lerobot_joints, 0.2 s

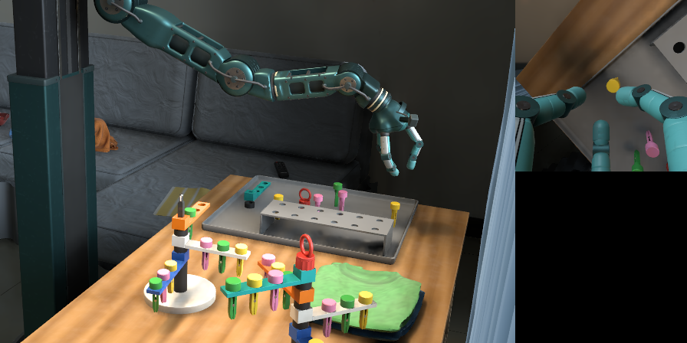R joints -5 57 44 10 -45 164, 778 72 163, 29 3 -96, -92 -27 -29, 36, tips 0 -26 153, 23 13 153, -23 13 153. Torso joints 613. Base. Camera 965 -1640 702, -28 90 -32, 95 31 5
{"j1.pos": -4.7, "j2.pos": 56.7, "j3.pos": 44.2, "j4.pos": 10.3, "j5.pos": -44.9, "j6.pos": 164.2, "grip.pos": 24, "thumb_x.pos": 0.0, "thumb_y.pos": -26.4, "thumb_z.pos": 152.6, "index_x.pos": 22.9, "index_y.pos": 13.2, "index_z.pos": 152.5, "middle_x.pos": -22.7, "middle_y.pos": 13.1, "middle_z.pos": 152.6, "t1.pos": 612.9, "forward.pos": 0.0, "left.pos": 0.0, "turn_left.pos": 0.0}

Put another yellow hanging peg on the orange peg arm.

{"j1.pos": -4.7, "j2.pos": 56.8, "j3.pos": 44.9, "j4.pos": 10.1, "j5.pos": -45.7, "j6.pos": 164.4, "grip.pos": 25, "thumb_x.pos": 0.0, "thumb_y.pos": -26.5, "thumb_z.pos": 152.6, "index_x.pos": 22.0, "index_y.pos": 12.8, "index_z.pos": 152.5, "middle_x.pos": -22.4, "middle_y.pos": 12.9, "middle_z.pos": 152.6, "t1.pos": 588.7, "forward.pos": 0.1, "left.pos": 0.0, "turn_left.pos": 0.0}
